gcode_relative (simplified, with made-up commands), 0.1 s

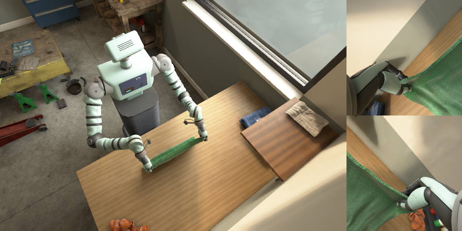R 585 -152 212, 24 -1 -97, 97 -1 24, 0, tips 13 31 105, 19 40 105, 7 42 106. L 587 231 210, 24 0 -97, -97 0 -24, 0, tips 13 -32 105, 19 -42 106, 4 -42 105. Base. Camera 855 -188 1342, -40 27 -88, 51 86 3

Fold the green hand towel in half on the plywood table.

T1 G91 G1 X9.4 Y0.4 Z-6.8
T2 G91 G1 X9.3 Y0.2 Z-6.8 A0.0 B0.1 C0.0 S0.0
